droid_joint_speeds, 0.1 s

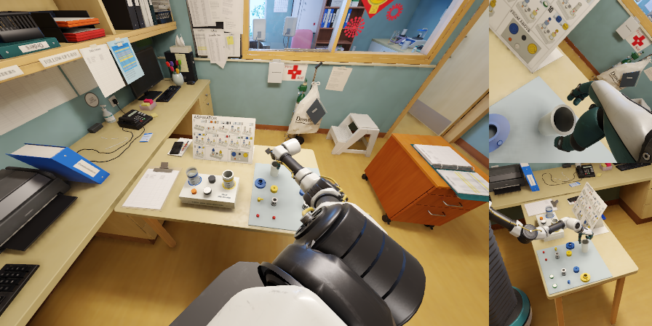R joints 12 47 59 35 -45 18, 426 -663 879, 0 1 -100, 82 -58 0, 70, tips 15 4 125, 24 89 126, 6 88 125, -10 40 66, -21 39 60. Torso joints 457. Base. Head -43 45. Camera 50 -62 1561, 52 -48 -71, -68 -73 0

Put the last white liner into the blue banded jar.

[0.08, -0.09, -0.18, -0.04, 0.10, -0.10, 0.34, 0.000, 0.000, 0.000, 0.000, -0.009, 0.000, 0.000, -0.011, 0.000, 0.000, 0.000, 0.000, 0.000, 0.000, 0.000, 0.000, 0.000, 0.000, 0.00, 0.00, 0.00]
